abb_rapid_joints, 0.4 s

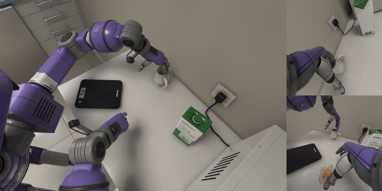R joints 130 9 -80 108 -101 60 -112, 376 214 114, -29 30 -91, 71 70 0, 72, tips 15 -12 123, 15 106 123, 6 44 75, -10 40 66. L joints -39 99 96 94 78 -86 16, 504 478 139, -9 13 -99, -99 -11 8, 96, tips 15 12 123, 21 -106 124, 4 -106 126, -13 -106 122. Torso joints 330. Camera 510 5 706, -5 51 -86, 99 13 2
T_ROB_R: MoveAbsJ [129.9,8.9,-80.0,108.1,-101.0,59.6,-111.5], vmax, fine, tool0;
T_ROB_R: g_MoveTo 72.4;
T_ROB_R: Set_thumb [15.1,-12.3,123.0];
T_ROB_R: Set_index [14.9,106.2,123.5];
T_ROB_R: Set_middle [5.9,44.0,74.8];
T_ROB_R: Set_ring [-10.2,39.8,66.5];
T_ROB_L: MoveAbsJ [-38.9,99.3,96.4,94.4,77.8,-85.5,15.5], vmax, fine, tool0;
T_ROB_L: g_MoveTo 96.0;
T_ROB_L: Set_thumb [15.1,12.4,123.0];
T_ROB_L: Set_index [21.4,-105.7,124.2];
T_ROB_L: Set_middle [4.4,-106.0,125.7];
T_ROB_L: Set_ring [-12.5,-106.3,122.1];
Set_torso [330.5];

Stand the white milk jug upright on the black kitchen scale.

T_ROB_R: MoveAbsJ [129.8,8.9,-80.0,108.1,-101.0,59.5,-111.6], vmax, fine, tool0;
T_ROB_R: g_MoveTo 72.6;
T_ROB_R: Set_thumb [14.9,-12.0,123.1];
T_ROB_R: Set_index [14.9,106.2,123.7];
T_ROB_R: Set_middle [5.8,43.3,75.0];
T_ROB_R: Set_ring [-10.2,39.8,66.4];
T_ROB_L: MoveAbsJ [-45.7,104.4,99.5,85.1,72.7,-77.8,9.8], vmax, fine, tool0;
T_ROB_L: Set_thumb [15.8,12.8,123.1];
T_ROB_L: Set_middle [4.4,-106.1,125.7];
T_ROB_L: Set_ring [-12.5,-106.4,122.1];
